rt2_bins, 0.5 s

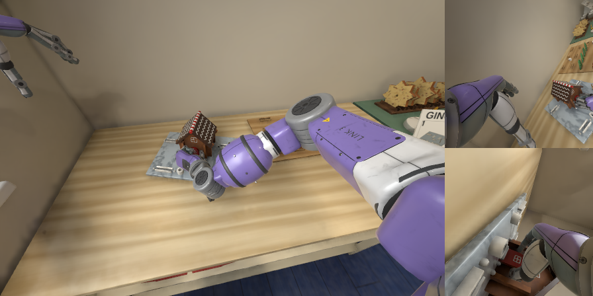R 599 -118 53, 78 -52 -34, 56 83 0, 25, tips 15 19 125, 15 74 125, 6 44 71, -10 40 63. L 650 151 374, 17 -20 -97, -63 74 -26, 96, tips 15 12 123, 21 -106 124, 4 -106 125, -13 -107 122. Base. Camera 160 -34 513, 64 -30 -71, -43 -91 0

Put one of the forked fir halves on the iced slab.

0 106 142 156 128 128 128 210 128 133 128 128 124 128 128 128 129 128 128 129 128 128 128 128 128 128 0 128 128 128 128 128 128 128 128 128 128 128 128 128 128 128
